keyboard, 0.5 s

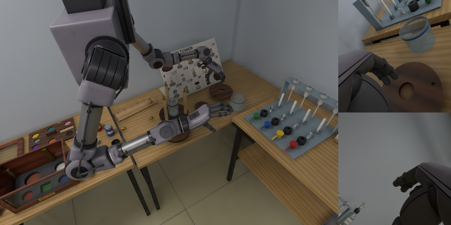R 149 586 561, 87 49 4, 47 -84 27, 96, tips 15 -12 123, 26 105 124, 5 106 125, -16 106 122, -40 102 103. L 237 819 1146, 0 100 0, -93 0 37, 74, tips 15 -2 124, 25 -92 125, 5 -91 125, -11 -40 66, -27 -38 59. Base. Camera 925, -7 69 72, 100 10 0

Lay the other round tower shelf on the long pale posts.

L> a2 f11 w1 e1
